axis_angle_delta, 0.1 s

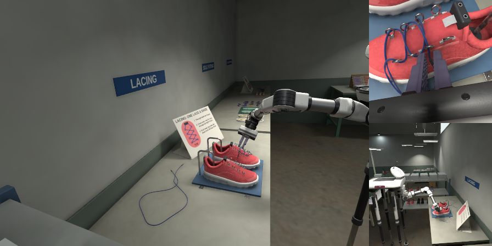R 789 -60 111, 31 69 -66, 94 -14 30, 11. Base. Camera 659 1025 639, 40 -86 -32, -92 -39 -9

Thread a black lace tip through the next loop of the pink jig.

position: 0.1 0.3 -0.8; rotation: 0.36 -0.60 0.72 6.1
